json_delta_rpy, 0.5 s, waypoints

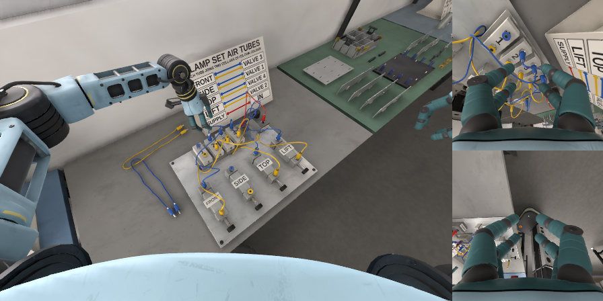R 444 -546 287, -8 12 -99, -83 -56 0, 25, tips 19 -20 131, 19 21 131, -19 20 131, -19 -21 131. L 556 90 168, 6 -27 -96, 100 1 6, 40, tips 19 28 131, 19 -28 131, -19 -28 131, -19 28 131. Base. Head 2 57. Camera 124 0 655, 54 2 -84, 3 -100 0

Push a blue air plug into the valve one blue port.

{"right": {"position": {"x": 0.7, "y": 0.1, "z": -0.3}, "rotation": {"roll": -0.1, "pitch": 0.0, "yaw": 0.0}, "index": {"index_x": 0.0, "index_y": 0.0, "index_z": -0.1}, "ring": {"ring_x": 0.0, "ring_y": 0.3, "ring_z": 0.0}}, "left": {"position": {"x": -56.4, "y": 21.4, "z": 18.1}, "rotation": {"roll": 17.3, "pitch": 1.0, "yaw": 27.5}, "thumb": {"thumb_x": 0.0, "thumb_y": 0.2, "thumb_z": 0.0}, "index": {"index_x": 0.0, "index_y": -0.5, "index_z": -0.1}, "middle": {"middle_x": 0.0, "middle_y": 0.0, "middle_z": 0.1}, "ring": {"ring_x": 0.0, "ring_y": -0.1, "ring_z": 0.1}}, "base": {"forward": -0.4, "left": -0.3, "turn_left": 0.0}, "head": {"pan": 0.3, "tilt": 0.1}}
